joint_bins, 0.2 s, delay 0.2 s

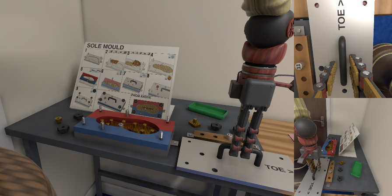R joints 45 22 36 86 0 36 -131, 442 -407 57, 1 0 -100, -100 7 -1, 26. Torso joints 246. Camera 17 -252 320, 92 19 -35, 21 -98 3

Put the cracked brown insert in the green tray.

128 126 127 129 128 130 128 51 128
